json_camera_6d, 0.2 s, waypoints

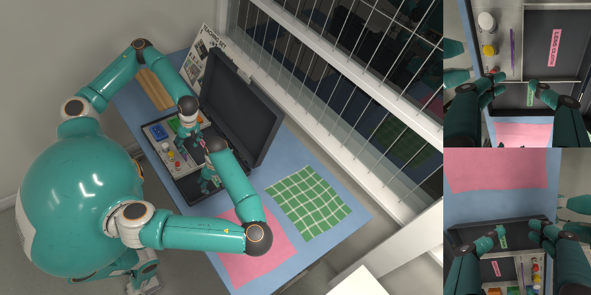R -35 141 1149, -7 60 80, -87 35 -34, 38, tips 0 -28 145, 12 27 147, -12 27 147. L -132 -4 1253, -7 60 80, 87 -36 34, 38, tips 0 28 145, 12 -26 147, -12 -27 147. Base. Camera 1129, 7 -60 -80
{"right": {"position": [-0.035, 0.141, 1.149], "rotation": [0.488, 0.721, -0.492, -0.870, 0.353, -0.345], "gripper": 0.038, "thumb": [0.000, -0.028, 0.145], "index": [0.012, 0.027, 0.147], "middle": [-0.012, 0.027, 0.147]}, "left": {"position": [-0.132, -0.004, 1.253], "rotation": [-0.494, -0.716, 0.493, 0.867, -0.360, 0.345], "gripper": 0.038, "thumb": [0.000, 0.028, 0.145], "index": [0.012, -0.026, 0.147], "middle": [-0.012, -0.027, 0.147]}, "base": [0.000, 0.000, 0.000]}

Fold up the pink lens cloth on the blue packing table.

{"right": {"position": [-0.035, 0.141, 1.148], "rotation": [0.488, 0.722, -0.491, -0.870, 0.353, -0.344], "gripper": 0.039, "thumb": [0.000, -0.029, 0.145], "index": [0.012, 0.027, 0.147], "middle": [-0.012, 0.027, 0.147]}, "left": {"position": [-0.132, -0.004, 1.252], "rotation": [-0.494, -0.716, 0.493, 0.867, -0.361, 0.345], "gripper": 0.037, "thumb": [0.000, 0.028, 0.145], "index": [0.012, -0.026, 0.146], "middle": [-0.012, -0.027, 0.147]}, "base": [0.004, -0.031, 0.000]}
